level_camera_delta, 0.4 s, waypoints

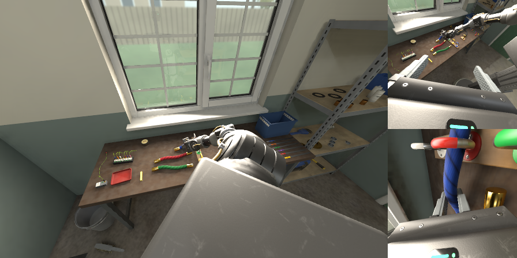R -66 790 739, -20 68 70, 39 71 -58, 23. L -461 291 117, 60 49 63, 74 -5 -67, 110. Camera 834, 0 64 76, 100 0 0

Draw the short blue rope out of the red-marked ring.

R410490490473510516478 L499500499
